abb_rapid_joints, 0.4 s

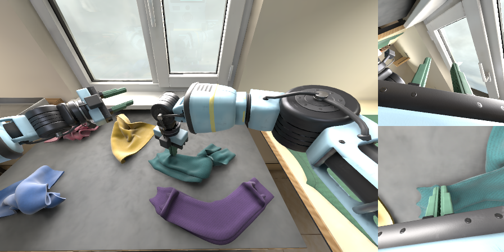R joints 131 -1 -103 73 -82 78 100, 539 62 192, 0 0 -100, -46 -89 0, 3. L joints 126 67 -100 106 -139 -12 -173, 640 222 379, 67 -74 -2, 59 51 62, 40. Torso joints 256. Base. Head 0 43. Camera 242 0 608, 73 0 -68, 0 -100 0
T_ROB_R: MoveAbsJ [130.6,-0.9,-103.5,73.2,-81.6,78.5,100.2], vmax, fine, tool0;
T_ROB_R: g_MoveTo 2.6;
T_ROB_L: MoveAbsJ [126.3,66.7,-99.8,105.9,-139.1,-11.9,-173.0], vmax, fine, tool0;
T_ROB_L: g_MoveTo 40.5;
Set_torso [256.2];
Set_base [0.0,0.0,0.0];
Set_head [-0.1,43.0];

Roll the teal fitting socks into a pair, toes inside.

T_ROB_R: MoveAbsJ [133.7,0.3,-101.3,74.5,-79.6,81.4,99.9], vmax, fine, tool0;
T_ROB_R: g_MoveTo 4.4;
Set_base [-0.1,0.0,0.0];
